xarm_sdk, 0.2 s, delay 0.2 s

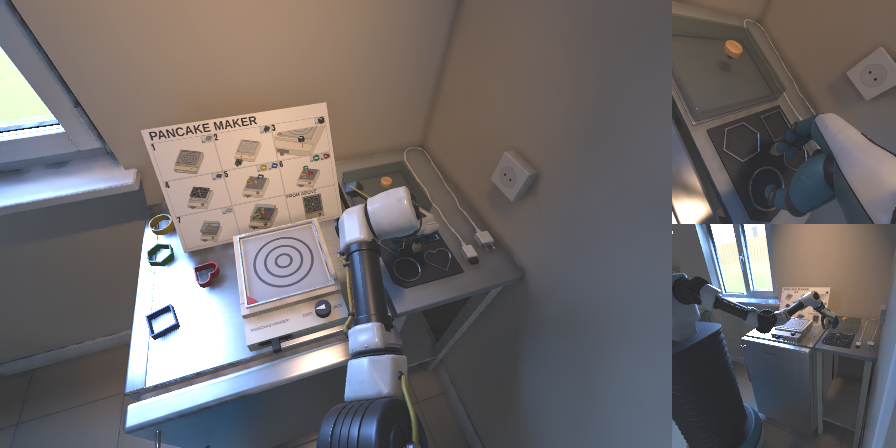R 444 -701 940, -1 0 -100, 41 -91 0, 40, tips 15 19 124, 24 74 125, 6 75 125, -10 40 66, -21 39 59. Base. Camera 121 -396 1503, 59 -25 -77, -39 -92 0
arm.set_servo_cartesian([443.7, -701.1, 940.4, -179.7, 0.3, 24.3])
arm.set_gripper_position(357)
arm.move_thumb(15.0, 19.3, 124.4)
arm.move_index(24.0, 74.4, 125.5)
arm.move_middle(6.0, 74.7, 125.4)
arm.move_ring(-9.9, 40.0, 65.9)
arm.move_little(-21.5, 38.9, 59.4)
base.move(0.0, 0.0, 0.0)

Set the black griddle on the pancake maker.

arm.set_servo_cartesian([444.6, -700.5, 940.3, -179.8, 0.4, 24.3])
arm.set_gripper_position(358)
arm.move_thumb(15.1, 19.4, 124.4)
arm.move_index(24.0, 74.9, 125.5)
arm.move_middle(6.0, 74.4, 125.5)
arm.move_little(-21.5, 39.0, 59.5)
base.move(0.7, -34.6, 1.5)
